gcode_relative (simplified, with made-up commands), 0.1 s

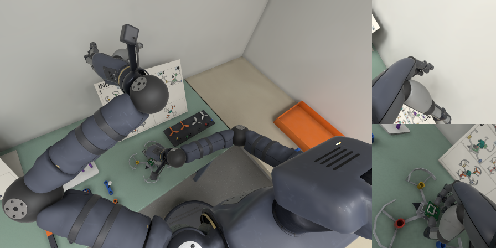R 425 182 14, 2 2 -100, 88 47 2, 17, tips 17 25 107, 17 68 108, 6 44 65, -10 42 57, -21 41 53. L 560 240 536, 90 -38 -20, -35 -92 18, 96, tips 15 12 123, 21 -106 124, 4 -106 125, -13 -107 122, -28 -104 102. Base. Camera 117 285 845, 45 -34 -83, -39 -91 16

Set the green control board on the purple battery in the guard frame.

T1 G91 G1 X0.0 Y0.1 Z-1.5 A0.0 B0.0 C0.0 S1.5
